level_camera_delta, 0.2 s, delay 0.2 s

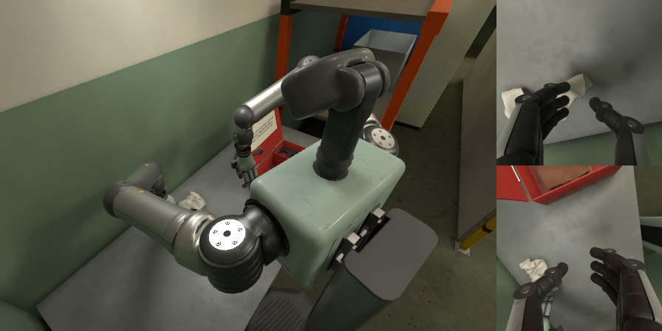R -23 729 689, 0 100 0, 63 0 -77, 34, tips 0 -27 145, 23 25 147, 0 25 146, -23 25 146. L -377 924 628, 2 100 1, -84 3 -55, 30, tips 0 25 145, 23 -23 146, 0 -23 146, -23 -23 147. Base. Camera 1016, -1 69 73, 100 1 0

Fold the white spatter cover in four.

R500500500500500500501t500499501i500500499m500500500r500501500 L499507500500499500501t500500500i500500500m500500500r500500500 B500500500
